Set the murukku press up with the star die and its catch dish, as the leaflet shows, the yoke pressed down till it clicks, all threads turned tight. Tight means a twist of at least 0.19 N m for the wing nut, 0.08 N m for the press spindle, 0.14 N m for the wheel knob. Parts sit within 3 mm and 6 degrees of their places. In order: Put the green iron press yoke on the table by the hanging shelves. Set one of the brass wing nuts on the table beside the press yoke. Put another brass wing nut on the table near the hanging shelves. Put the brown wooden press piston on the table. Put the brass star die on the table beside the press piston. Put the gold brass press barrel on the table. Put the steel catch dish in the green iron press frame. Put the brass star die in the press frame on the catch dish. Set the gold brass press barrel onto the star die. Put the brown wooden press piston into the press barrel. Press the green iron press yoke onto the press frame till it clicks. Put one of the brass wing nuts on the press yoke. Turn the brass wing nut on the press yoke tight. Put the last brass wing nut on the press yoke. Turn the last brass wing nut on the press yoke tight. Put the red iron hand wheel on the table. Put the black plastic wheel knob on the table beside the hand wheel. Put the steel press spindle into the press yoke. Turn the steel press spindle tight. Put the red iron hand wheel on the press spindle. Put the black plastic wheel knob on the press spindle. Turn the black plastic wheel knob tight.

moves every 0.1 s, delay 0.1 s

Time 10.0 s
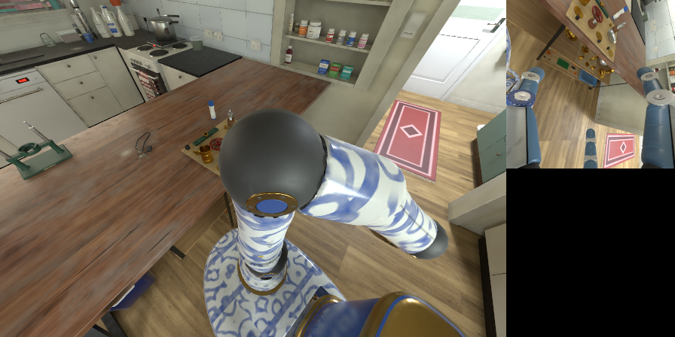C551 R548613321466558574568461562142t500418647i571541647m429541647e503530277 E457550

hold
E509498
E532494
E566488
E600482
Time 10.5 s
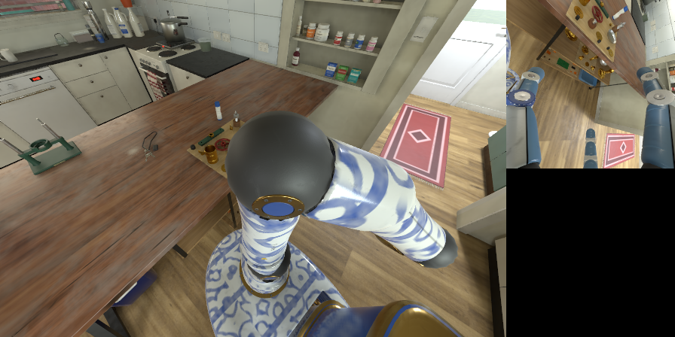C550 R554613317471558576572461558142t500418647i571541647m429541647e506530276 E461550

E627477
E641475
E640475
E624478
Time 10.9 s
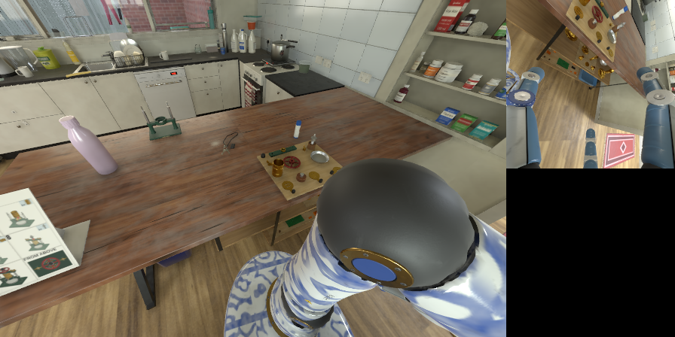C544 R593615270518558579592461508142t500418647i571541647m429541647e530532263 E495544

E595483
E558489
hold
hold
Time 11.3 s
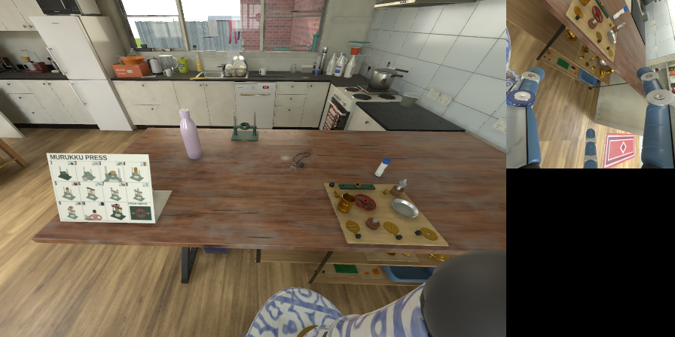C540 R602617237543558569589461478142t500418647i571541647m429541647e539533251 E514540

hold
hold
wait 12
R500504500e500504500
R500511500e500511500
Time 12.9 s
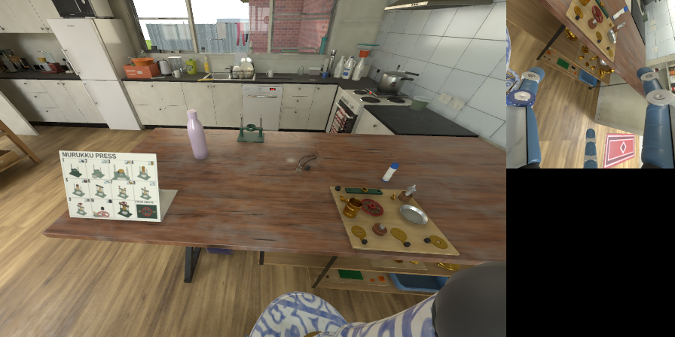C540 R602617236544558569589461477142t500418647i571541647m429541647e540533250 E514540

R500518500e500518500
R500524500e501521498
R500526500e502522497
R500525500e502522498
